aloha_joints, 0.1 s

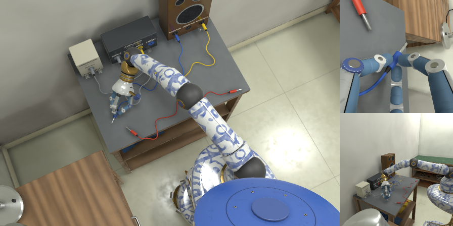R joints -17 72 10 47 -141 -88 117, 504 374 59, -58 57 -59, 41 82 40, 11, tips 0 -15 146, 10 6 145, -12 7 146. Torso joints 552. Base. Camera -1 332 1570, 27 -11 -96, -36 -93 0
[-0.305, 1.251, 0.176, 0.822, -2.463, -1.533, 2.040, 0.08, 0.000, -0.015, 0.146, 0.010, 0.006, 0.145, -0.012, 0.007, 0.146, 0.552, 0.000, 0.000, 0.000]

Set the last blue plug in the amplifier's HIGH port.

[-0.269, 1.153, 0.177, 1.025, -2.416, -1.405, 2.012, 0.06, 0.000, -0.012, 0.144, 0.009, 0.006, 0.144, -0.010, 0.004, 0.145, 0.552, 0.000, 0.000, 0.000]
